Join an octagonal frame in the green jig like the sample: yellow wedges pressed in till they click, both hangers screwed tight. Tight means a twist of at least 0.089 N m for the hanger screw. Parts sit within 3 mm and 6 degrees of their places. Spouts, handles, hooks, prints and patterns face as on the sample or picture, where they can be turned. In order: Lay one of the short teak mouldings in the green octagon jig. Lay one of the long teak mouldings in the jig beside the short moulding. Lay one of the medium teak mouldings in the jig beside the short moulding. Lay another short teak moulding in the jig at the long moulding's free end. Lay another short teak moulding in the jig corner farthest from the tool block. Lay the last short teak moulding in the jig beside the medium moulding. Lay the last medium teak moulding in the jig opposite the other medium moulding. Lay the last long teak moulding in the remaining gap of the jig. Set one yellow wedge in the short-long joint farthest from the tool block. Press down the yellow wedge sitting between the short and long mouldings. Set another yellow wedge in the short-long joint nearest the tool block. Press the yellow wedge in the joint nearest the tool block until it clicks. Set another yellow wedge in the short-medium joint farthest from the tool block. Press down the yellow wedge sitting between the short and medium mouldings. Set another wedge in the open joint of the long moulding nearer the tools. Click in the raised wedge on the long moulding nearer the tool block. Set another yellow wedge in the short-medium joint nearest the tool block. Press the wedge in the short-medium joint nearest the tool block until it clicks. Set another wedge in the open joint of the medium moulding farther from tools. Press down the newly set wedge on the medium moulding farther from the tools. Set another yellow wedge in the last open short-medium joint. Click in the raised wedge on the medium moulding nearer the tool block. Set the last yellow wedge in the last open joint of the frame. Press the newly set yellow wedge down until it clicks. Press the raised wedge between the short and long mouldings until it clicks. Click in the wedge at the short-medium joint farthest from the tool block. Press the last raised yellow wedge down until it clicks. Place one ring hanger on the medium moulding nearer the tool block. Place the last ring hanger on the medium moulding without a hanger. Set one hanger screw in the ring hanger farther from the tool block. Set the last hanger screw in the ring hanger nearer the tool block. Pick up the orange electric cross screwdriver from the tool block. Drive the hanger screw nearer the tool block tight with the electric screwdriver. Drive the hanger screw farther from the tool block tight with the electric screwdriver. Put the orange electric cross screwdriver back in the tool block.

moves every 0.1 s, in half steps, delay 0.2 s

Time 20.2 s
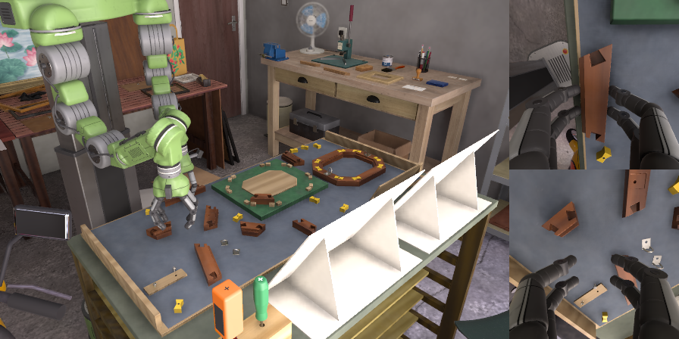C528 R443661487500600500600500502050t518467646i518533646m482533646r482467646e388626533 L435680558499600500562501422038t518527647i518473647m482473647r482527647e412627631

Lt500486496i500519494m500519494r500480494
L499496502t500485496i500521494m500521494r500479494
L499486502i500520494
L501472502
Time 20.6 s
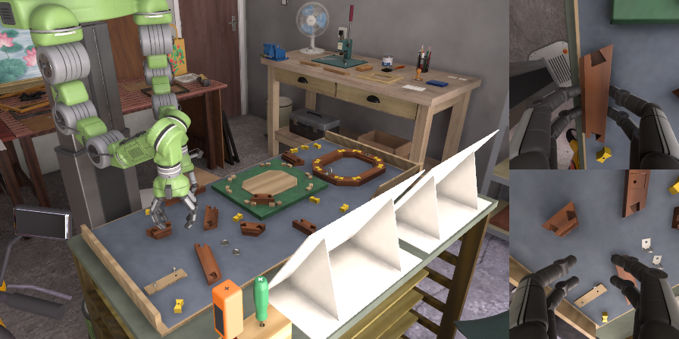C528 R443661487500600500600500502050t518467646i518533646m482533646r482467646e388626533 L435680558499600500562501422035t518525646i518474646m482474646r482526646e412627631

L511450501
R501498504 L523432500
R505496511 L545432498500498500500
R511496524 L565448497
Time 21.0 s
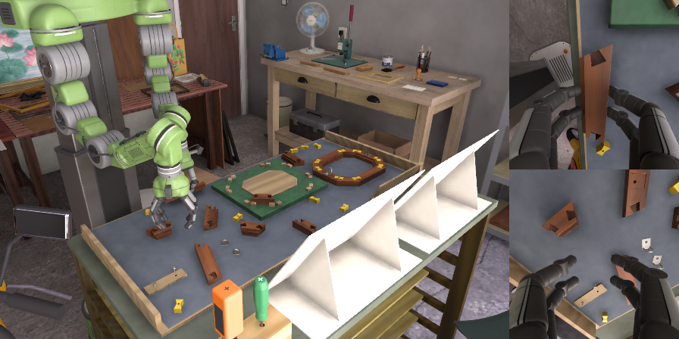C528 R443661487500600500600500502050t518467646i518533646m482533646r482467646e388626533 L436675558499600500562500422034t518525646i518474646m482475646r482525646e412625630

R523498546e503492520 L592470495e517484479
R536500565 L612488494e545482459
R551498588500498500500 L627496494e556482454
R558502604 L631498493499498498500e563482451
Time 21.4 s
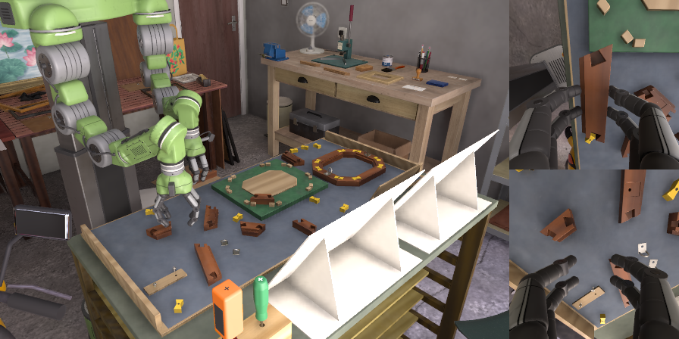C528 R445661491500600500600500502050t518467646i518533646m482533646r482467646e388625535 L449664557499600500563500422034t518525646i518474646m482475646r482525646e416619625

R557512603 L631500493
R550524592 L631500493
R538538570 L631498493
R526548549 L631498493
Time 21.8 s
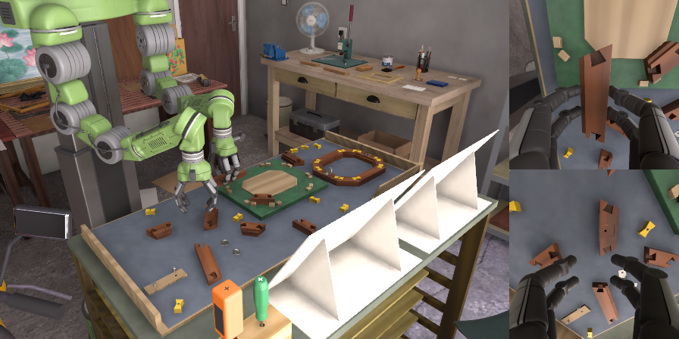C528 R457662510500600500600500503050t518467646i518533646m482533646r482467646e392627542 L475664556499600500564501423034t518525646i518474646m482475646r482525646e429615615

R513542525 L630498491499498496500
R503528512 L628498490
R499512504 L614496492
L596498494
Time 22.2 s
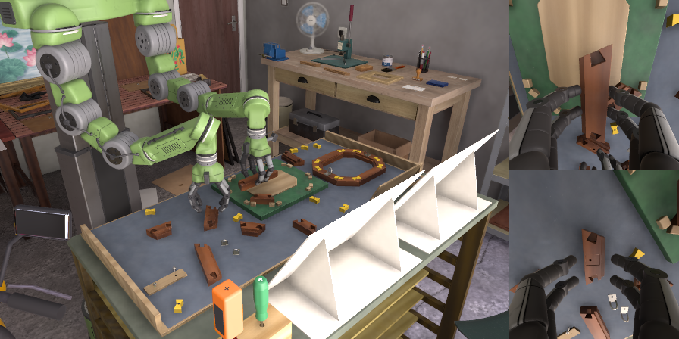C528 R463670521500600500600500503050t518467646i518533646m482533646r482467646e394633545 L502664554499600500564501423034t518525646i518474646m482475646r482525646e447609606

R496498501 L569504495
L547512497
L524518497
L508518498
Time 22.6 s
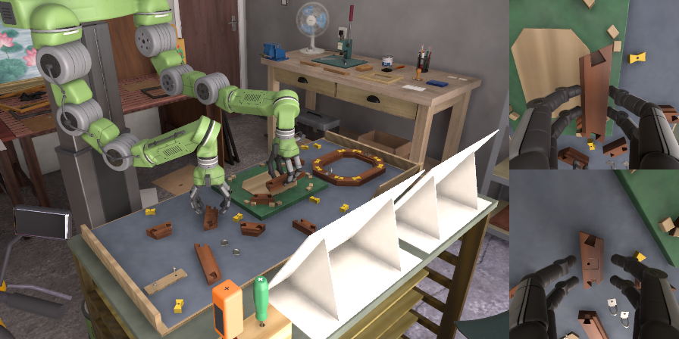C528 R463672521500600500600500503050t518467646i518533646m482533646r482467646e394634545 L523664552499600500564501423034t518525646i518474646m482475646r482525646e462600600

L498510501
L496502501
hold
hold
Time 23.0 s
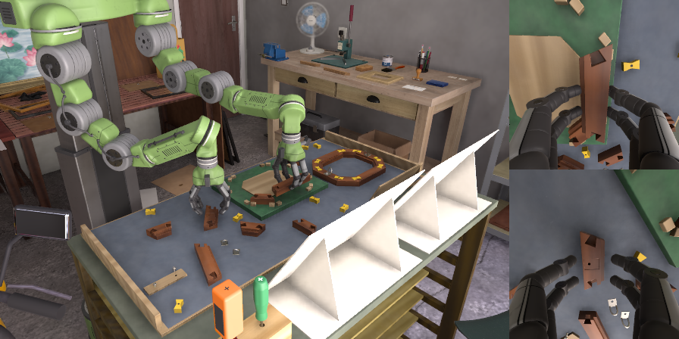C528 R463672521500600500600500503050t518467646i518533646m482533646r482467646e394634545 L526668552500600500564500423034t518525646i518474646m482475646r482525646e465599599

hold
hold
hold
L496498501
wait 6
L494504502
L494512502
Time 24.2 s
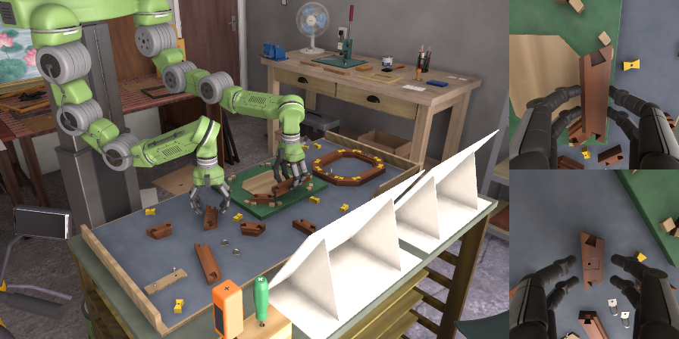C528 R463672521500600500600500503050t518467646i518533646m482533646r482467646e394634545 L526668552500600500564500423034t518525646i518474646m482475646r482525646e464600599

L494516502
L497516503
L495512505
L493508506
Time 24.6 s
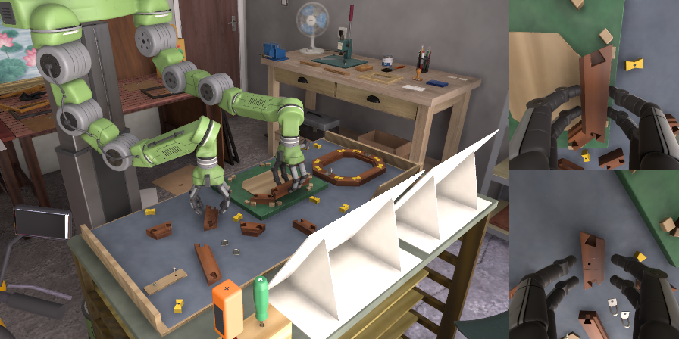C528 R463672521500600500600500503050t518467646i518533646m482533646r482467646e394634545 L526671552500600500564500423034t518525646i518474646m482475646r482525646e464601599

L493506506
L497506503
L499506502
L498504501
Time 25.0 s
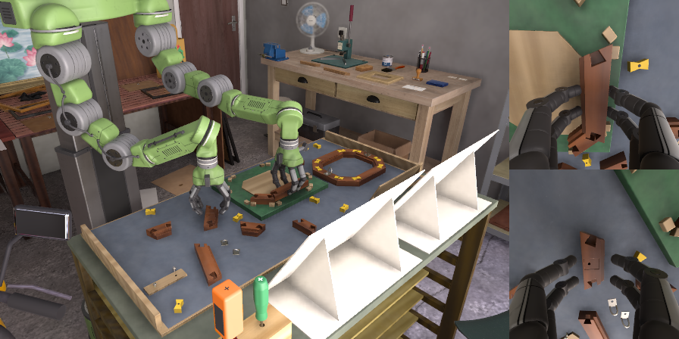C528 R463672521500600500600500503050t518467646i518533646m482533646r482467646e394634545 L525673553500600500564500423034t518525646i518474646m482475646r482525646e464603600

L498504501
L498504501
hold
hold
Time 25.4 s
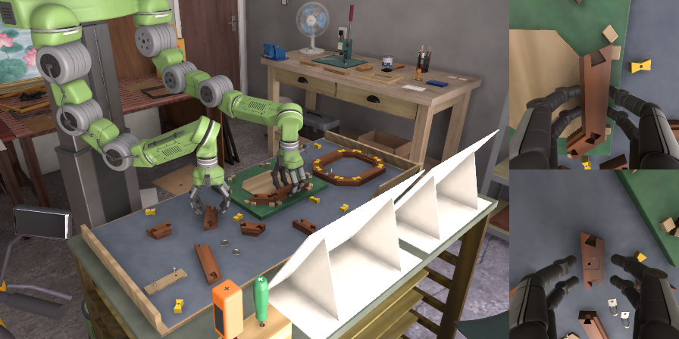C528 R463672521500600500600500503050t518467646i518533646m482533646r482467646e394634545 L525675552500600500564500423034t518525646i518474646m482475646r482525646e464603600

hold
R498506501 L496500501t500493498i500510497m500510497r500490497
R496514501 Lt500501500i500501500m500501500r500499500
R496516501498500501500 Li500499500m500499500r500501500
R496514501 L499498502t500501500i500498500m500499500r500501500
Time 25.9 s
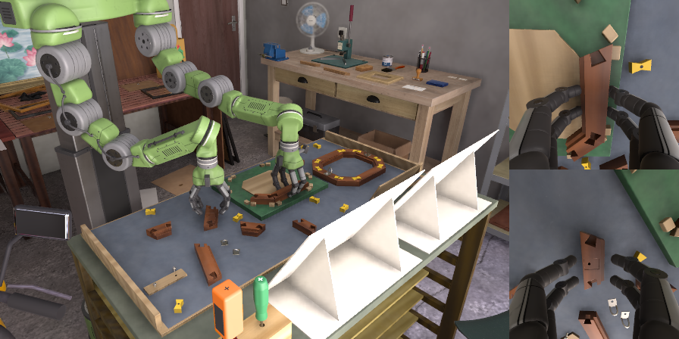C528 R463673521500600500600500503050t518467646i518533646m482533646r482467646e394635545 L525675552500600500564500423035t518525646i518474646m482474646r482525646e464603600

R498514501 Lt500501500i500498500m500498500r500502500
R496516501 Lt500502500i500498500m500498500r500502500
R498516501 Lt500506500i500495500m500494500r500506500
R498512501 Li500496500m500493500r500505500
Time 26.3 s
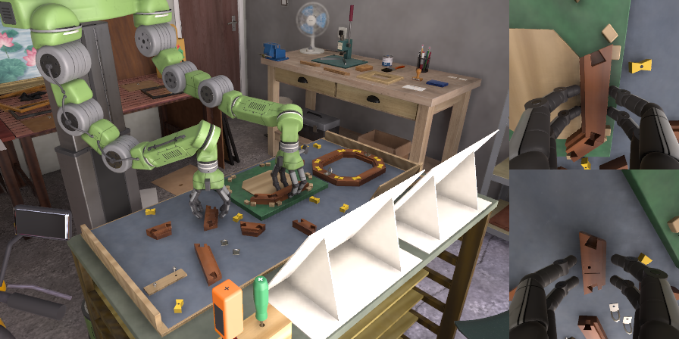C528 R463676521500600500600500503050t518467646i518533646m482533646r482467646e393636546 L525675552500600500564500423039t518527646i518472646m482472646r482527647e464603600

R498506501 Lm500496500
hold
hold
hold
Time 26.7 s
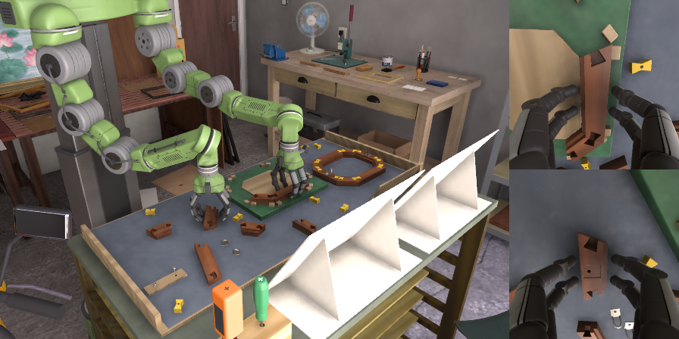C528 R463679521500600499600500503050t518467646i518533646m482533646r482467646e393637546 L525675552500600500564500423048t518532646i518468646m482467646r482532647e464603600

R498500501t500505500i500495500m500495500r500505500
R500504500501500498500t500510500i500490500m500490500
Rt500505500i500494500m500494500
Rt500505500i500496500m500496500r500505500
Rt500499500i500501500m500501500r500504500
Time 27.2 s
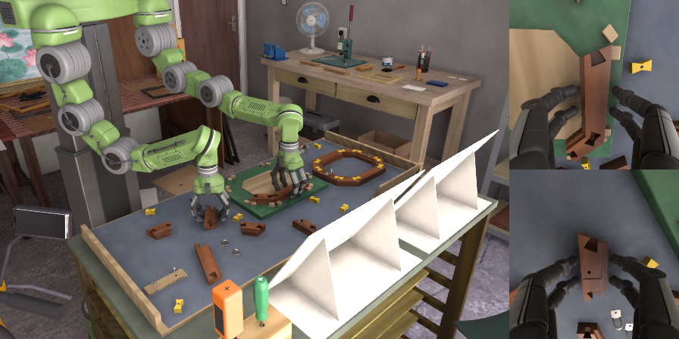C528 R463680521500600500600500503042t518471646i518529646m482529646r482470646e392638546 L525675552500600500564500423049t518533646i518468646m482467646r482533647e464603600

Rr500501500
R497496503t500505498i500492498m500492498r500506498 L497496503
R497486503t500511497i500484496m500484496r500514496 L497486503
R499470502t500515495i500478493m500478493r500520493 L497472503500502500500
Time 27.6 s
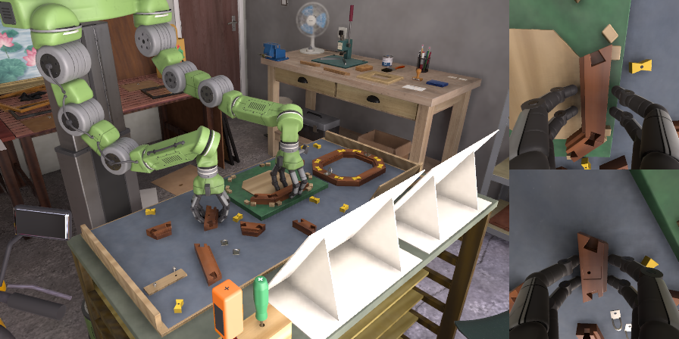C528 R463680521501600500600499503039t518473647i518528646m482528646r482473647e392638546 L525675552500600500564500423049t518533646i518468646m482467646r482533647e464603600

R507448509500494500500t500514496i500480494m500480494 L498446507500506500500
R514432521500488500500i500481494m500481494 L499430519500512500500
R530436540498476501500r500519494 L505434540500524500500
R543452559499464502500 L511454561500538500500
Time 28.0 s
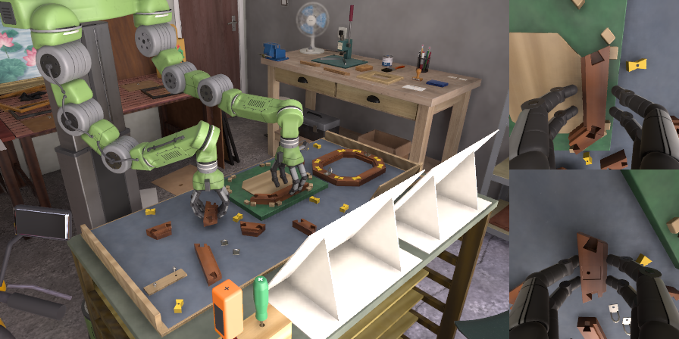C528 R464674522501600500600499504034t518475646i518525646m482525646r482474646e393636546 L525670553500600500563500422049t518533646i518468646m482467646r482533647e464602600

R561474579501452502500 L516476589500556500500
R571488591500444500500 L521490608501570502500
R570496589500444500500 L525498622502580501500e500510560
R561498579500450500500 L525498622502580499500e501506558
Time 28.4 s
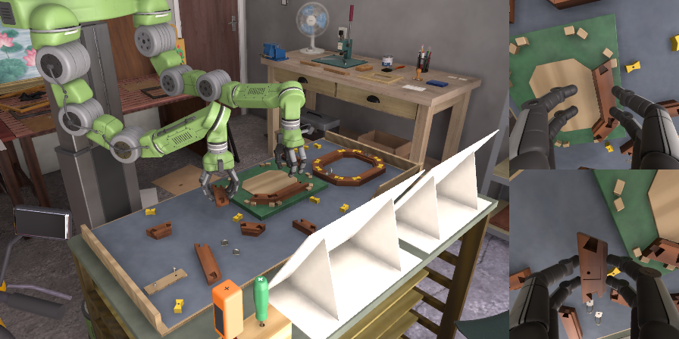C528 R472665533500600500596500528034t518475646i518525646m482525646r482474646e401628548 L528660564501600499541499409049t518533646i518468646m482467646r482533647e462600607

R546504560501462498500 L519500607502572499500
R530506542501474498500 L513498586502558499500
R512514522501486498500e512496505 L506498559502542499500e507504525
R502516508e502496501 L504498536502526499500e506510515
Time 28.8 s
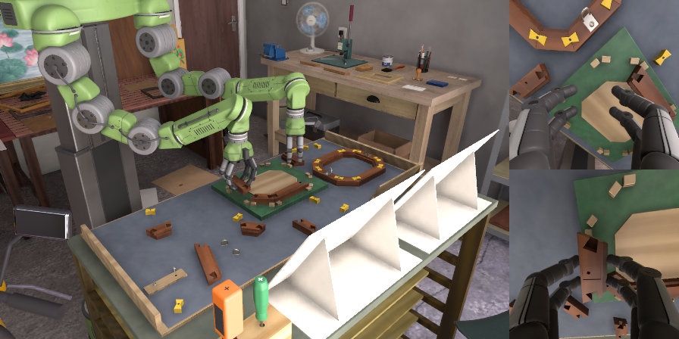C528 R485665549499600499581501559034t518475646i518525646m482525646r482474646e412625554 L533660588500600499489499401049t518533646i518468646m482467646r482533647e461601619

R498512499 L500502516500514500500
L497506505
R498500499
Re500476500 L498500499
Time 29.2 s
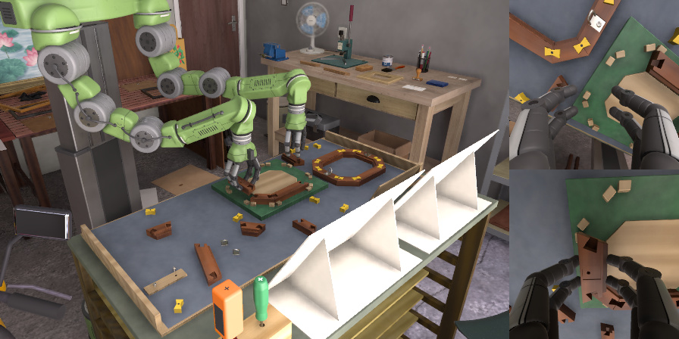C528 R488668552500600500577500564034t518475646i518525646m482525646r482474646e413624555 L535660597500600499467499405049t518533646i518468646m482467646r482533647e462602624

hold
hold
hold
Re502480499
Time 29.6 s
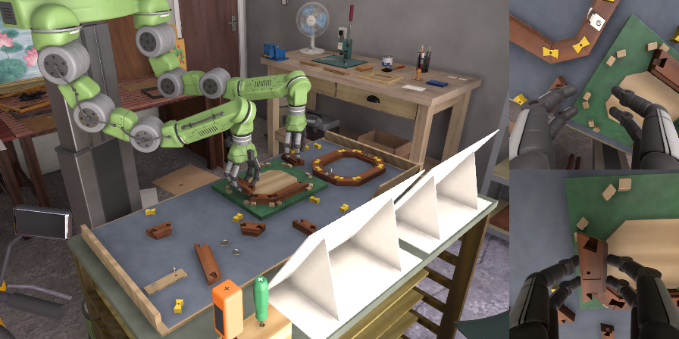C528 R488668552500600500577500564034t518475646i518525646m482525646r482474646e412623555 L535661597500600499467499406049t518533646i518468646m482467646r482533647e462603624

R495496497
L498498499
R495496497
hold
L496496499
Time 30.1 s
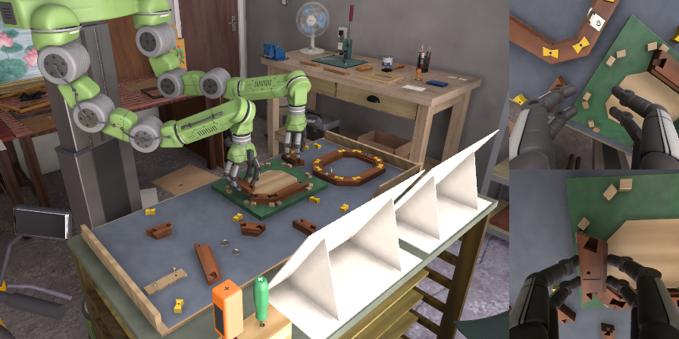C528 R487668551500600500577500564034t518475646i518525646m482525646r482474646e412624555 L535661597500600499467499406049t518533646i518468646m482467646r482533647e462603624

hold
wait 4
R498506499500498500500
R499514498
R500518500500498500500
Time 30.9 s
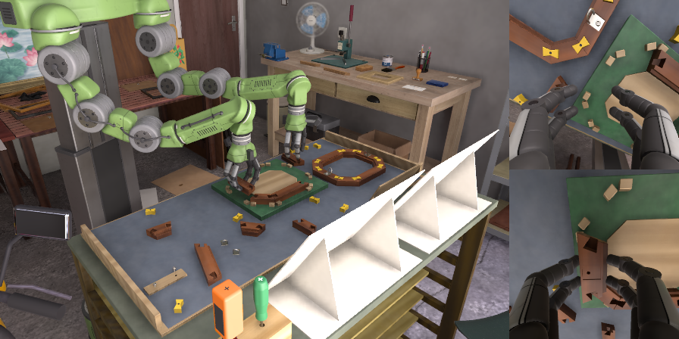C528 R487668551500600500577500564034t518475646i518525646m482525646r482474646e412623555 L535661597500600499467499406049t518533646i518468646m482467646r482533647e462603623

R500518500
R499514502
R501510502
R501506502
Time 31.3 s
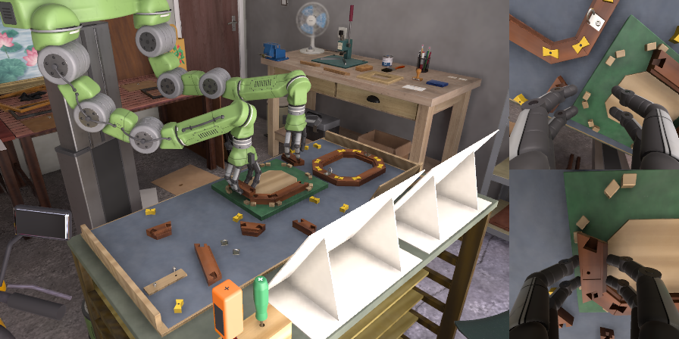C528 R488671551500600500576500565034t518475646i518525646m482525646r482474646e412624555 L535661597500600499467499406049t518533646i518468646m482467646r482533647e462603623

R498506501
R496504499
R495504497
R495504497
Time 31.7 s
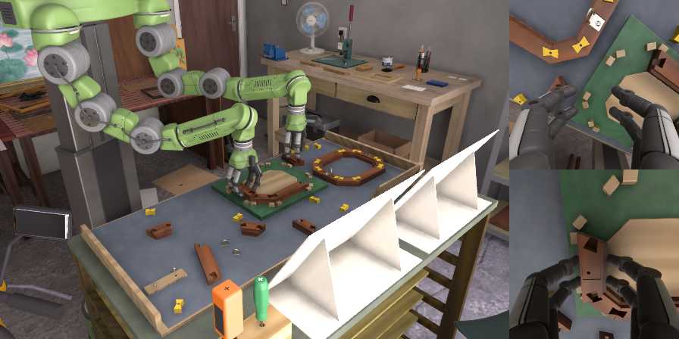C528 R488673552500600500576500565034t518475646i518525646m482525646r482474646e412625555 L535661597500600499467499406049t518533646i518468646m482467646r482533647e462603623

R496506499
hold
hold
hold
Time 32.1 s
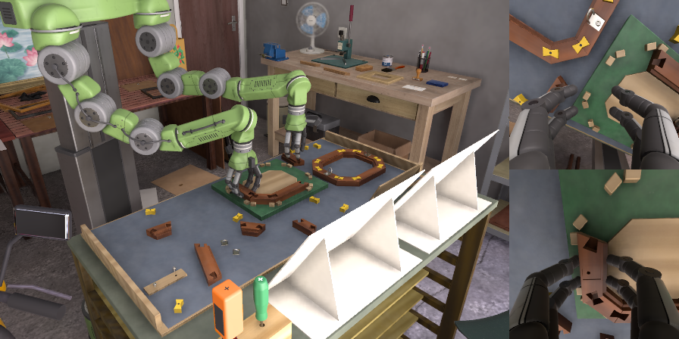C528 R488675552500600500576500565034t518475646i518525646m482525646r482474646e412626555 L535661597500600499467499406049t518533646i518468646m482467646r482533647e462603623

R498500499t500507499i500490498m500490498r500510498
Rt500501500i500499500m500499500r500501500
R498500499t500499500i500501500m500501500r500499500
Rt500499500i500502500m500502500r500499500
Rt500498500i500502500m500502500r500498500
Rt500498500i500503500m500503500r500498500
Rt500495500i500506500m500506500r500495500
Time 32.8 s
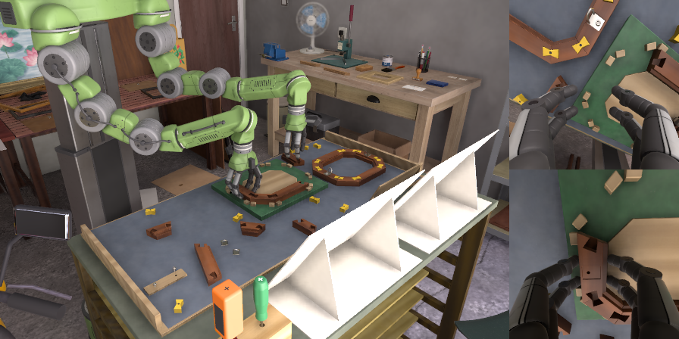C528 R488675552500600500576500565038t518473647i518527646m482527646r482472646e412626555 L535661597500600499467499406049t518533646i518468646m482467646r482533647e462603623

Ri500507500m500507500r500496500
R496500501i500507500m500507500
R496502501i500506500m500506500
Ri500504501
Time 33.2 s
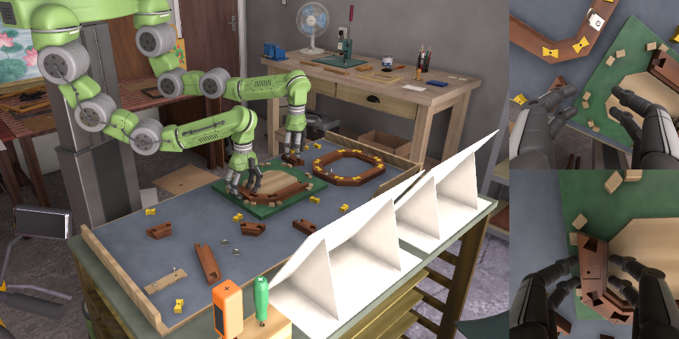C528 R488675552500600500576500565046t518468647i518531646m482531646r482469646e412626555 L535661597500600499467499406049t518533646i518468646m482467646r482533647e462603623

Rm500503501
hold
hold
R498492501i500502501m500500501
R498480501
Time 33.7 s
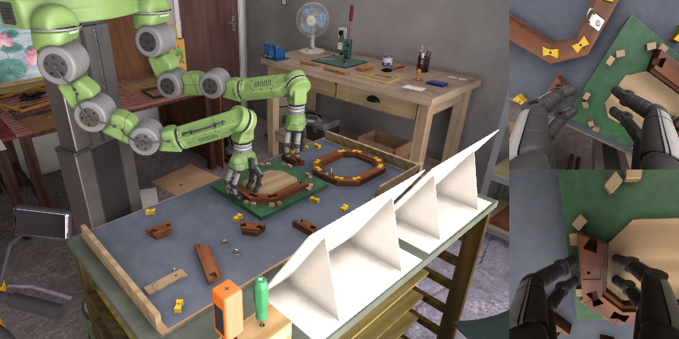C528 R488675552500600500576500565051t518467647i518534646m482535646r482468646e412626555 L535661597500600499467499406049t518533646i518468646m482467646r482533647e462603623

R498460501i500499500m500498500
R498446499i500497499
R496452499m500498499 L496498499
R496466499i500498500
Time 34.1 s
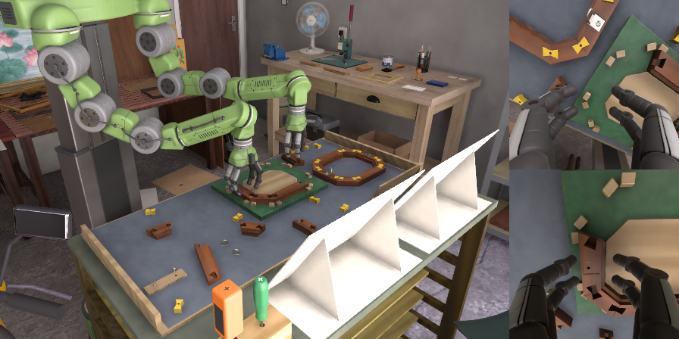C528 R488670552500600500576500565052t518467647i518536647m482535647r482468646e412625555 L535661597500600499467499406049t518533646i518468646m482467646r482533647e462603623

R496484499m500499500
Re504476499
hold
Re502480499
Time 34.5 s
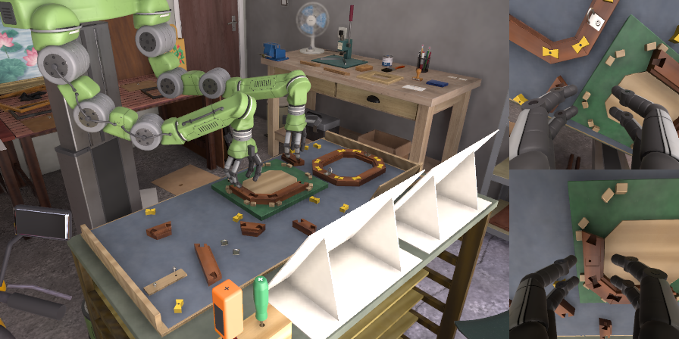C528 R488664552500600500576500565050t518467647i518533647m482533646r482468646e413622555 L535661597500600499467499406049t518533646i518468646m482467646r482533647e462603623

Re502484501
R496498499500500500500
Re504486499
B500502495
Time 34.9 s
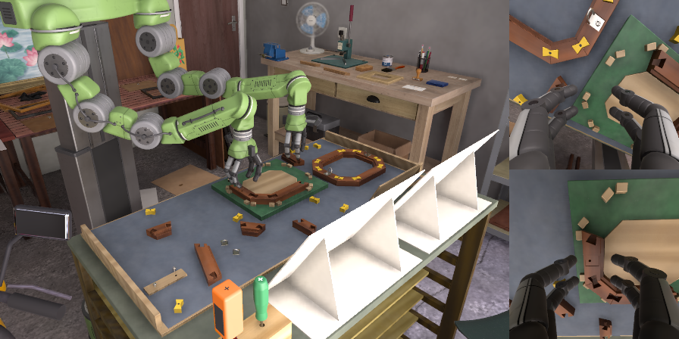C528 R488664552500600500576500565049t518467647i518533647m482533647r482468646e413621555 L535661597500600499467499406049t518533646i518468646m482467646r482533647e462603623

R498498501 B500505485
B499509473
B499512462
B499516452
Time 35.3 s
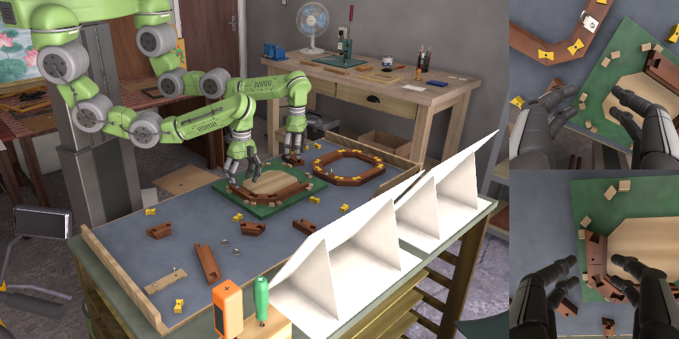C528 R487664550500600500578500563049t518467647i518533647m482533647r482468646e413620555 L535661593500600499465499406049t518533646i518468646m482467646r482533647e462603623

B499519444
B499521436
B499523429
B500525422
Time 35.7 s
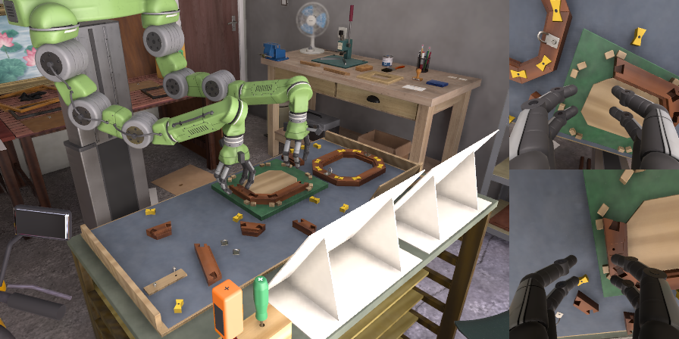C528 R481664539500600500586500551049t518467647i518533647m482533647r482468646e408620555 L534661576500600499452499412049t518533646i518468646m482467646r482533647e466603616

B500527418
B500527416
B499528415
B499527415
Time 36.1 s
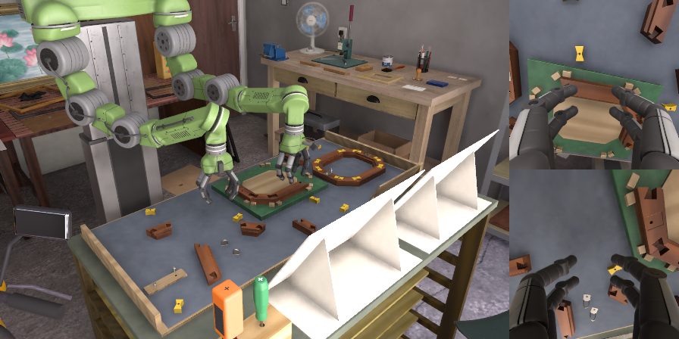C528 R467664524500600500595500531049t518467647i518533647m482533647r482468646e400620556 L527661548500600499434499425049t518533646i518468646m482467646r482533647e470603602

B499527418
B500525422
B499524427
B499522433
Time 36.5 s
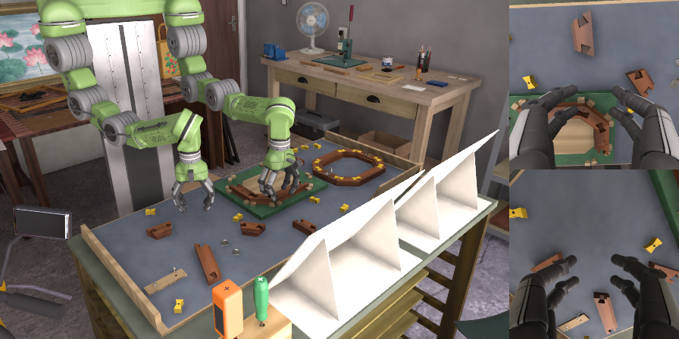C528 R450664512500600500600500508049t518467647i518533647m482533647r482468646e392620559 L514661521500600499418499443049t518533646i518468646m482467646r482533647e471603588

B499520441
B500516450
B500513460
B499509471
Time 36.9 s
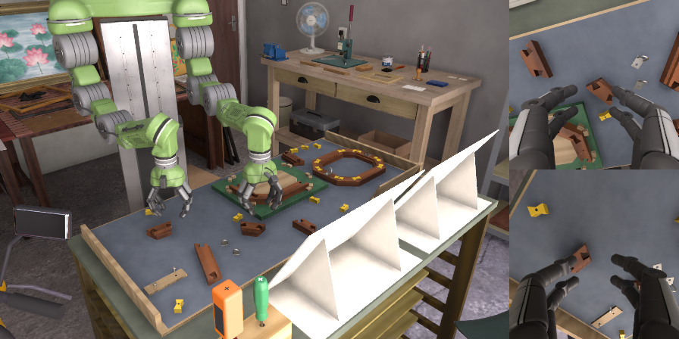C528 R435664506500600500599500489049t518467647i518533647m482533647r482468646e386620562 L500661503500600499409500459049t518533646i518468646m482467646r482533647e469603576

B499506482
hold
hold
hold
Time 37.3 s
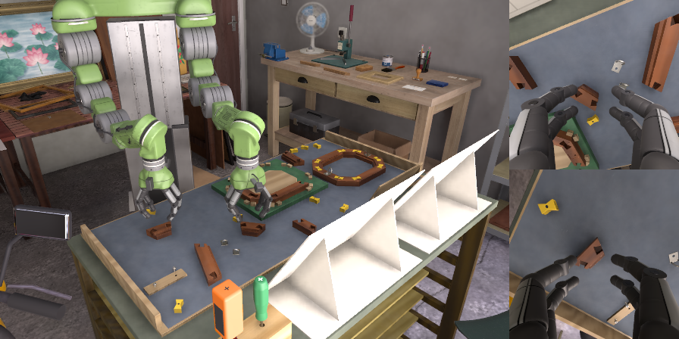C528 R428664504500600500598500482049t518467647i518533647m482533647r482468646e384620565 L492661496500600500406500466049t518533646i518468646m482467646r482533647e467603570

hold
R499498502500498500500
R499498502500492500500 L507498504500498500500
R497498503500480500500 L519498507500494500500
R496498501502460499500 L537498513499490502500
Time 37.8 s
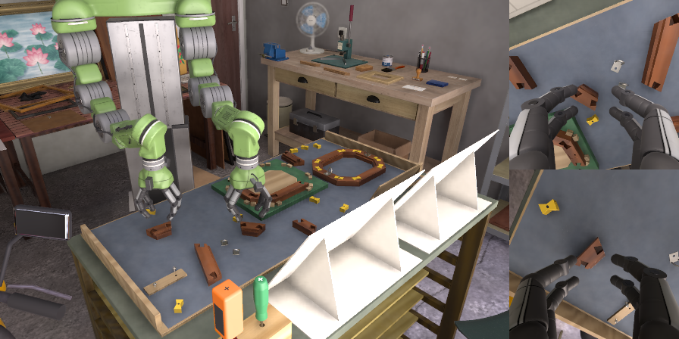C528 R429664504500600500598500482049t518467647i518533647m482533647r482468646e384620565 L493661496500600499406499466049t518533646i518468646m482467646r482533647e467603570

R496498501502442501500 L555498518497486503500
R496496501502420501500 L579498524497480503500
R497498503504402501500 L599498529497474503500
R496498501504392499500 L610498532497470505500
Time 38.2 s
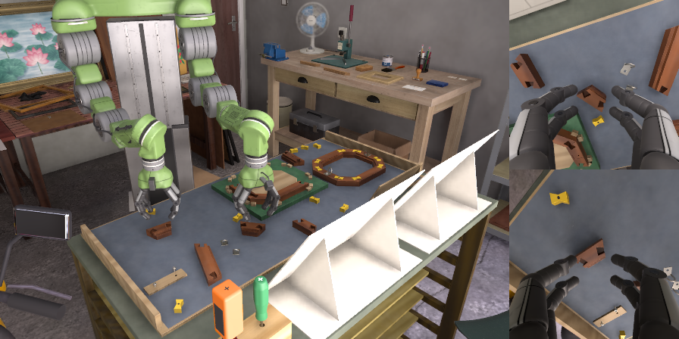C528 R428664504499600501600501508049t518467647i518533647m482533647r482468646e384618564 L500661498498600498408498460049t518533646i518468646m482467646r482533647e471603571

R496498501506386498500 L610502532497470505500
R494500502506386498500 L597512527497474505500
R494498502507386496500 L581526523499478502500
R494498502507386496500 L559538519498484501500
